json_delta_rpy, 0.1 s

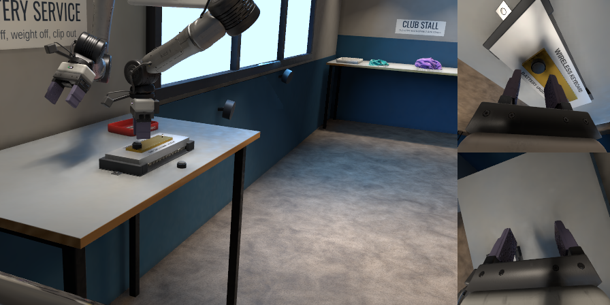R 437 -160 192, 63 -14 -76, -22 -97 0, 70. L 332 28 98, 0 0 -100, -81 -59 0, 44. Base. Camera 1587 646 442, -93 -26 -27, -29 96 5

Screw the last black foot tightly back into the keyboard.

{"left": {"position": {"x": -2.2, "y": 9.2, "z": 0.1}, "rotation": {"roll": 0.1, "pitch": 0.1, "yaw": 11.4}}}
